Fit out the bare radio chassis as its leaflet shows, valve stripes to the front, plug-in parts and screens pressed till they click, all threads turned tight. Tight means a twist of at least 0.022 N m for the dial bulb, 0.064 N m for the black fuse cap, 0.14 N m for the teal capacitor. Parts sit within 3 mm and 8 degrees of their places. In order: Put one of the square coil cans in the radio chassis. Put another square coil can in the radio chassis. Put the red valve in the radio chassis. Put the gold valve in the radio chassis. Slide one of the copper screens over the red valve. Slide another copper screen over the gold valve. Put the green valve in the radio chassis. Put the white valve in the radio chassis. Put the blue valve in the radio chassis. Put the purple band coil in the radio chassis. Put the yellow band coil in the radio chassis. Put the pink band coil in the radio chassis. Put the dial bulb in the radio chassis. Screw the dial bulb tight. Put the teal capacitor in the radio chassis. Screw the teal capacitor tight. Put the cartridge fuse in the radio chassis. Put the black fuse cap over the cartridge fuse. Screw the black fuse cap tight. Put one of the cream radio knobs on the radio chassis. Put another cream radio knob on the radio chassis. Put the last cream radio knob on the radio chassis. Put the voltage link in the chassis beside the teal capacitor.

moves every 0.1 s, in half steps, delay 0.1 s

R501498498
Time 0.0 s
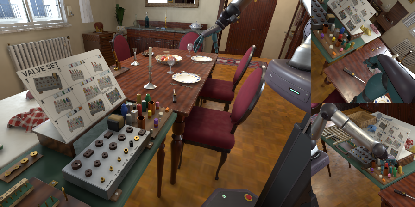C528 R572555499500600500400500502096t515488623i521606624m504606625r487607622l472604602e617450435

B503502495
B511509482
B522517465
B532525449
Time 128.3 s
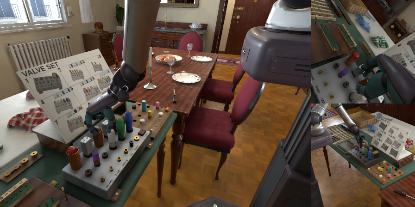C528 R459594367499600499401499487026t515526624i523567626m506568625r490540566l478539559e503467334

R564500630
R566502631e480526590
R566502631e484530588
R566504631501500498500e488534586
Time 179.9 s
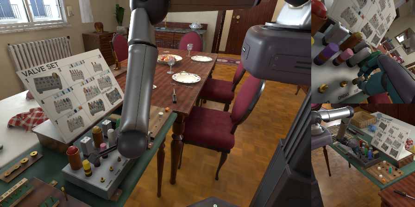C528 R476617369509594533463472589007t514536624i524558625m506558626r490541557l478541552e499502373

R494498506500620500500i499492497m499492496r500502499
R496498507500594500500
R498498503500558500500
hold
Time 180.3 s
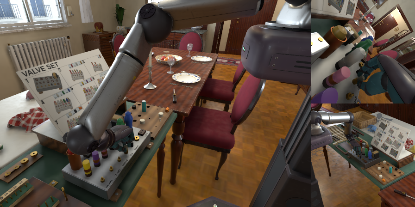C528 R475618369528594519528473592006t515537624i524558625m506558626r490543556l478542551e502513373

hold
hold
hold
R502496501500478500500t502510497i498493498m500494497
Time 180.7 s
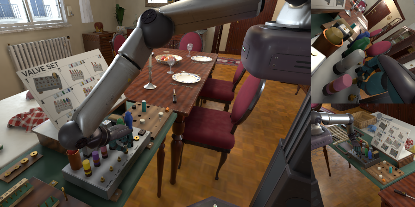C528 R475618369531594515540473588006t515537624i525558625m505558626r490543556l478542551e503515372

R504496498500452500500t501503499i499498499m500498499
R507496497502416501500t500499500i500501500m500501500
R511498495502388501500t499497500i500503500m500503500
R512498496502370501500t499495500i500504500m500505500
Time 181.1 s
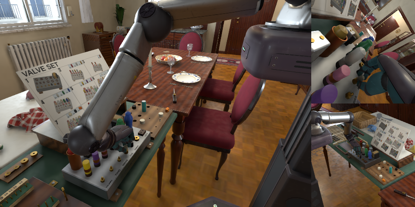C528 R476617369525594523513473595009t515535624i525560626m505559626r490543556l478542551e501511373

R514498497500362500500t500496500e483428496
R516498498500360500500e487436494
R517498500500360500500r500498504l500499503
R518498502500360500500t500499500
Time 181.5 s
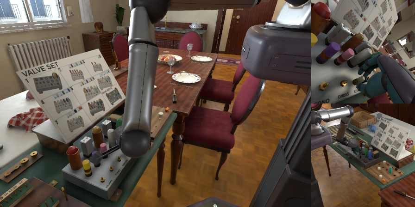C528 R476617369501594535442472576018t515531624i525564626m505564626r490543556l478542551e499500372

R515500506500362500500i499499500r500498507l501498506e494460494
R514500507498364499500m501500499r500500504l501499503e498472506
R513500509498366499500r500500503l500500503e500480517
R511500512498366499500r500500502l500500502
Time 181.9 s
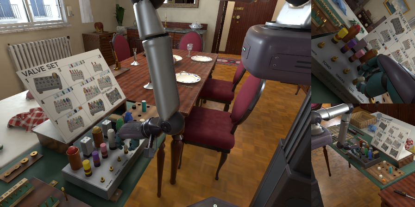C528 R477617369476594526405472512018t515531624i524563626m506563625r490541563l478540557e497492371

R508500513498366499500r500500502l501499502
R505498513497364501500r500500502l501500501
R503498514497362501500l500500501e502516501
R499498512497360501500r500499501l500500501e501532488
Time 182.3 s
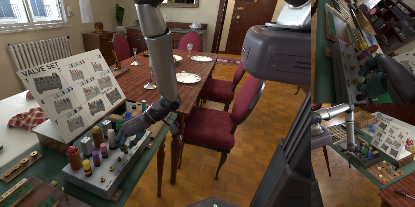C528 R477617370466594502422473443018t515530624i524563626m506564625r490541565l479539559e498491374

R498500511500362500500e501544474
R494500508501380498500e501548477
R494498506499406497500e503544478
R496498502499442497500
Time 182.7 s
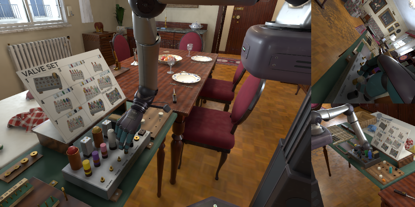C528 R477617371473594479481473405018t515530624i524563626m506564625r490540566l479539560e498496371

R500498500498470499500
hold
R500498500
hold
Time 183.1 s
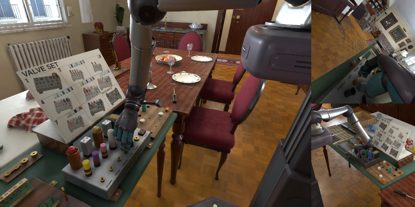C528 R477617371479594474499473404018t515530624i524563626m506564625r490540566l479539560e498500369

hold
R502500501500502500500t500505500i500494500m500496500
R503498499500504500500
Rt500505500i500493499m500495500
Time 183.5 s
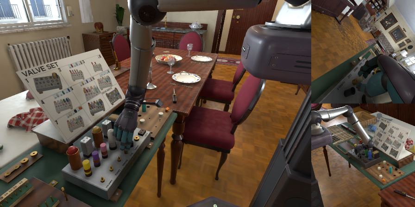C528 R476617371479594474499473404013t515533624i524560626m506562625r490540566l479539560e498500369

R503498499499510502500t501500500m500495500
R504500501499526502500t501502499i500498499m500499500
R507500500500550500500t501508498i499497499m500499499r500500499l500500499
R509500497500582500500t501514496i499495498m500497498r500500497l501500497
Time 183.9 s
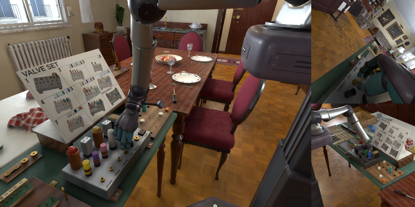C528 R476617370476594475490473404010t515533625i524557625m506559626r490540566l479539560e498499370

R509498494500610500500t502514496i498493498m499495497
R508498491500630500500t502510497i499494498m499496498r500500497l501501497e501462527
R507498490500636500500t502511497m500495498r500500497e500470517
R507498490500636500500t502513496i499494498m500495498r500500497l500500498e499484504
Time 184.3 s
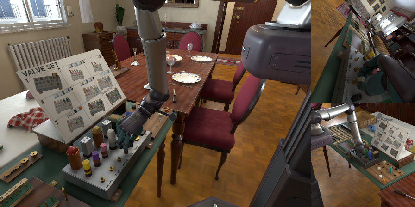C528 R477617370466594493437472427008t514535624i524557625m506559625r490540562l479540556e498493374

R505498489500634500500t502515495i498493498r500500497l500500498
R502500489503632499500l500500498
R500500490503632499500r500501497l500501498
R498498492501634498500t503514495l500501498
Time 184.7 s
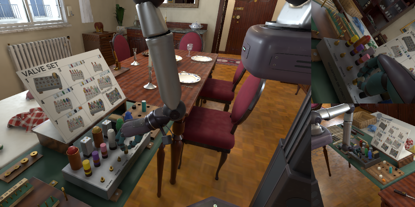C528 R477618370471594518404472491007t514535624i524556626m506559625r490540559l479540553e498491374

R496498492500638500500
R494498494500640500500m500494497r500501499l500501499e504540498
R494498494501640498500e507550504
R494498498501640498500e510562507
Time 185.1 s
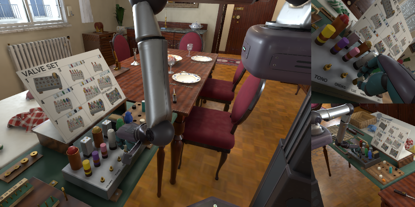C528 R476618369492594533426472561007t514536624i524557626m506559625r490541557l478541552e498495372

R493498500501640498500i498492497r499501499l500500499
R492498502500640500500
R492498504498636499500
R494498506498618499500
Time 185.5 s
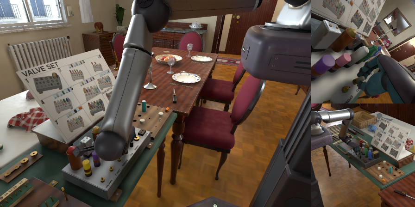C528 R476618369518594529491472596007t515536624i524557626m506559625r490542556l478542551e500505373

R496498507498594499500
R499498504500558500500
R501498503500530500500t501512496r500501500
hold
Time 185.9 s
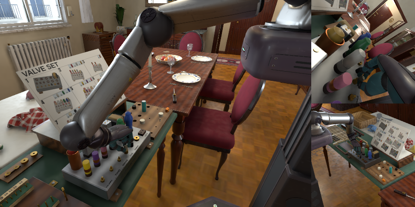C528 R475618369530594515538473589007t515537624i524558626m506559625r490542556l478542551e502514373

hold
hold
R503498499502478501500t501509497i499493497m500495497
R504498498502452501500t500503499i500497499m500498499
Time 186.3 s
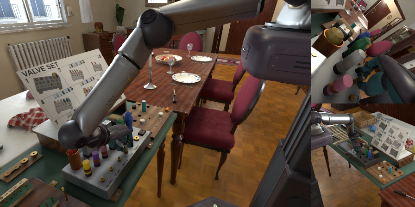C528 R475618369531594514540474588007t515537624i524558626m506559625r490543556l478542551e503515373

R508498496502414501500t500499500i500501500m500501500
R511498495502388501500t500497500i499503500m500503500
R512498496502368501500t500495500i499504500m500504500e483430500
R514498497502360501500t500497500e485432497
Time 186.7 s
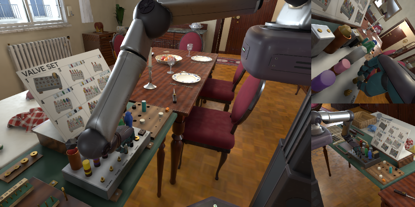C528 R476618369520594527496473596012t515535624i524561626m506562625r490543556l478542551e501509373

R514498500500360500500
R516498501500360500500t500499500i500502500m500499500r500499502l500499501
R515498503500360500500i500501499r500500504l501498505
R515498506500360500500r500499504l501499504e495460497
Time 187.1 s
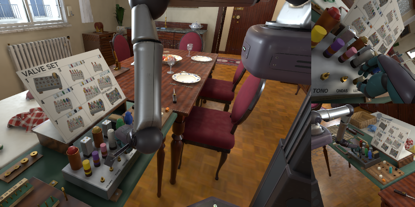C528 R476618369494594534428472564017t515532624i524564626m506564625r490542557l478541551e498498372

R514498507500362500500t500499501r500498506l501499506
R512500511500364500500
R509500511498366499500i500499500r500500502l500499504
R508500513498366499500r500500502l500500502
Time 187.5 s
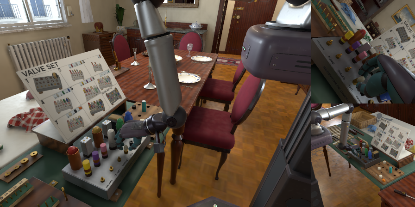C528 R477618369474594523404473503018t515531624i524564625m506563625r490540563l479539558e498492372

R505498513498364499500r500500502
R503498514497362501500
R498498513497360501500e501530488
R497500512498362499500
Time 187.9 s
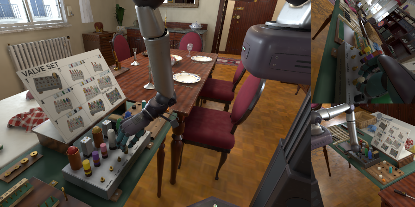C528 R477618370466594495435473429017t515531625i524563625m506563625r490541566l478539560e498491374

R496500509499380497500
R497498505499404497500
R498498503498440499500
R499498502500470500500
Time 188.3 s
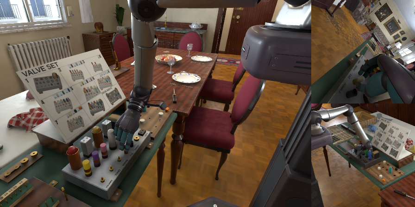C528 R476618371476594476491473404017t515531625i524563625m506563625r490541566l478539560e498498370

R500498500
hold
hold
hold
Rt500506500i500496500m500495500
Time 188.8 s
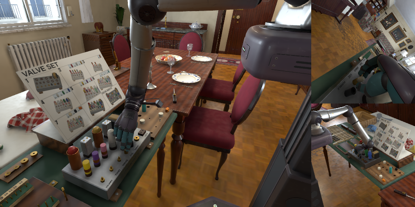C528 R476618371478594474499473404017t515531625i524563625m506563625r490541566l478539560e498500370

R500498500500504500500
R503498499t500506500i500495500m500495500
R503498499499510502500t500500499i500495500m500499500
R506500499499526502500t500504499i500499500
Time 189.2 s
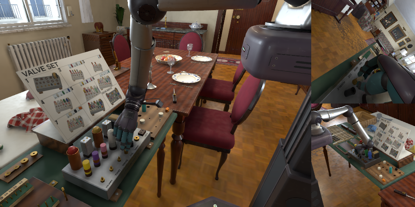C528 R476618371478594475497473404010t515534625i524559626m506559626r490541566l478539560e498500370

R508500498499550502500t501510497i499498499m500496498r500500499l501500499
R509500497500584500500t502516495i499496498m500494497r500500497l501500497
R509498494500612500500t502514496e499458526
R508498491500628500500t502514495m499494497r500500497l501500497e500462524
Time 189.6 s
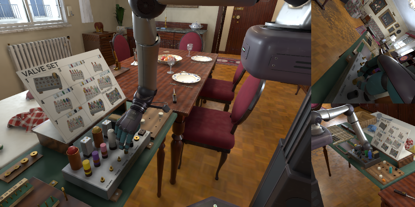C528 R476618371470594482468473409008t515535624i524558625m507559625r490541564l479539558e498496372

R510498490500636500500t502516495i499495498m499493497r500500497e501472520
R507498490500636500500t502517494i498494498l501500498e500484510
R505498489500634500500m500493497r500500497l500500498e499498497
R502498489500632500500l500500498
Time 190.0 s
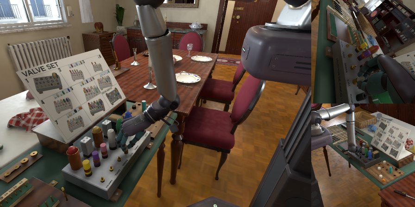C528 R477618370466594507414472456007t514536624i524558625m506558625r490540560l479539555e498491375

R501498488500634500500r500501497l500500498
R498498489500636500500
R497498491501638498500l500501498
R494498494501638498500e503536495
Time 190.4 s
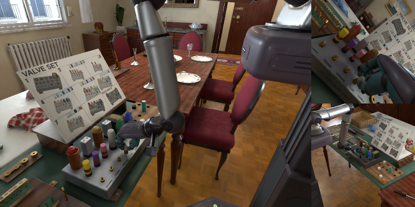C528 R477618369480594528408472527007t514536624i523558625m506559625r490541557l479539553e498493373

R494498494501640498500r499501499l500501499e508550503
R492498497500640500500e512560508
R493498500500642500500e514568505
R493496503498642499500t506516495m499491496r500501499l500501500
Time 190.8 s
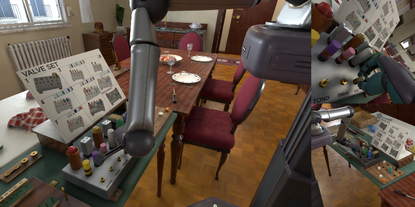C528 R476618369502594534446472580007t513536624i523558625m506559625r490542557l478541551e499500373

R494496506499638497500
R496496507499618497500t509513496i499497499
R500498507499592497500t509510497i500499499
R504498505500558500500t509512497
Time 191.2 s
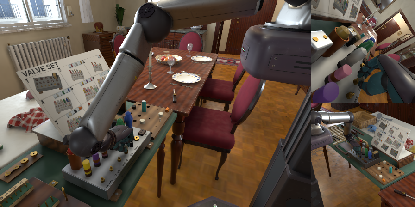C528 R475618369527594521523473593006t512537624i523555624m506561626r490543556l478541551e501511373

R506498502t508513496i499499500m500488494
Rt505515495m499487494
hold
Ri499498499
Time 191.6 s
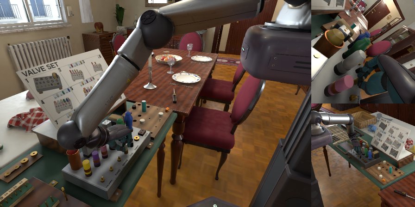C528 R475618369531594515540473587005t514538624i523555624m506561626r490543556l478541551e503515372

Rt506514495
Rt503507498i500499500m501494497
Rt499500500i500500501m501500500
Rt500498500i500502500m500502500
Rt500496500i500505500m499504500
Rt501489500i500512500m499509499r500499502l500500501
Rt501487500i500516501m500509499r500497503l500499504
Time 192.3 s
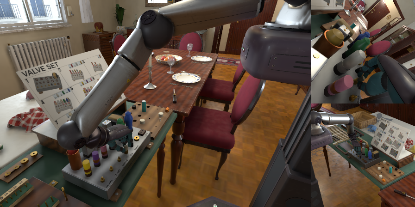C528 R475618369531594515541473587013t514534624i524559625m505564626r490543556l478541551e503515372

Rt501491500i499513500m501504499r500498506l500499503
Rt501497500i500504501r500499504l501498505
Ri500499500l501500503
Ri500497500r500500502l500500503
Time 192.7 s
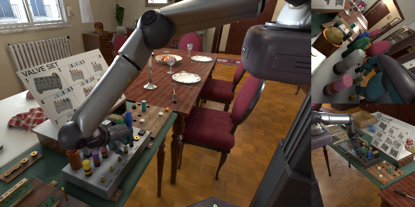C528 R475618369531594515540473587033t515524624i524572625m506571625r490540562l478539556e503516372

Rr500500502l500500502e497496493
Rr500500502e492482480
Rr500500502e486472464
Rr500500502l501500501e484462453
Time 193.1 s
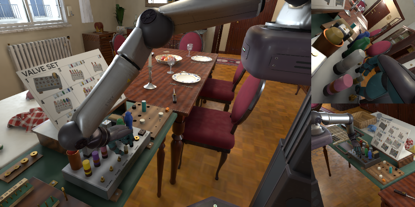C528 R475618369531594515540473587031t515524624i524570625m506570625r490540564l478540559e502515372

Re484466448
Re487468448
Re491472446
Re493476442
